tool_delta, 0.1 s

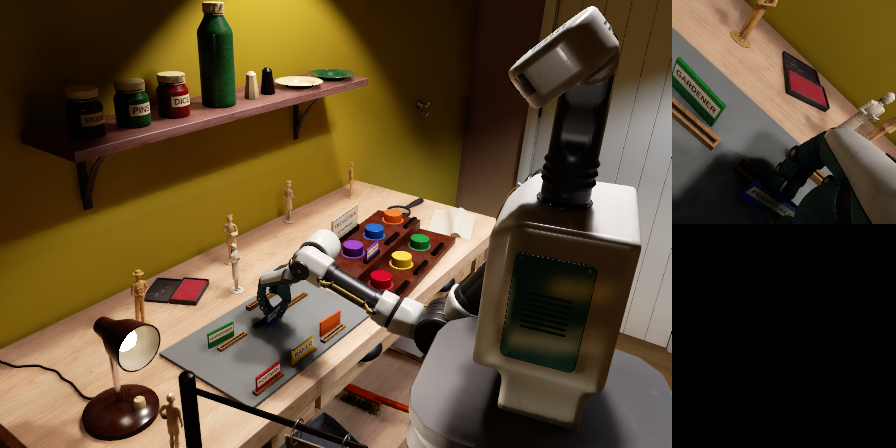R -130 764 1164, -6 100 4, -87 -7 48, 17, tips 15 31 125, 24 62 126, 6 63 125, -10 40 66, -21 39 60. Base. Camera 1684, 1 42 91, 100 -2 0

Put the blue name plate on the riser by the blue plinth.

R500500500500500500489t500506500i500493500m500495500r500500500l500500500 B500500500
